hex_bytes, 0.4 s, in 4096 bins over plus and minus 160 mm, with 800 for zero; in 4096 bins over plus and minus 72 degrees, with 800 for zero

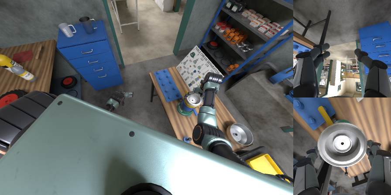R 373 678 341, 1 100 0, 98 -1 -21, 121, tips 0 -68 147, 12 70 147, -12 70 148. L -176 767 431, 7 80 60, -99 0 12, 63, tips 0 41 146, 12 -39 147, -12 -39 147. Base. Camera 903, 0 89 45, 100 0 0

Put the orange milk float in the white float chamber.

8038007998008008000008007CB7EF80081E7F080081F7F08008008008008008007F7800800800800800800800800800800800800
